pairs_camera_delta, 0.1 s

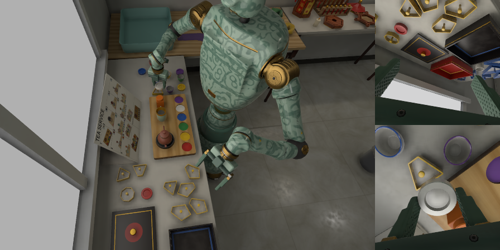R -175 -250 1305, -5 52 85, 95 28 -12, 55. L 84 204 849, -54 73 42, 62 68 -39, 110. Base. Camera 1095, 4 -52 -85

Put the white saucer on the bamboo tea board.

R: position x=+42 y=+29 z=-22 rotation rx=+0.1 ry=+1.2 rz=+1.0 grip=-9 | L: position x=+0 y=+0 z=+0 | base forward=+0 left=+0 turn_left=+0.0
